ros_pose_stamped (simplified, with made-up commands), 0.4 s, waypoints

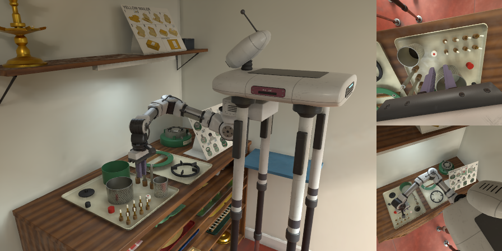R 453 437 1015, 1 0 -100, -12 99 0, 20. Base. Camera -401 1225 1613, 57 -76 -31, -80 -59 -2
pose: {position: {x: 0.4529, y: 0.4373, z: 1.0148}, orientation: {x: -0.062, y: 0.998, z: 0.000, w: 0.004}}
gripper: {position: 0.0202}
base: {forward: 0.0000, left: 0.0000, turn_left: 0.000}

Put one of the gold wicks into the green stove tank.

pose: {position: {x: 0.4447, y: 0.4725, z: 0.9604}, orientation: {x: -0.070, y: 0.998, z: 0.001, w: 0.003}}
base: {forward: -0.0001, left: 0.0001, turn_left: 0.000}
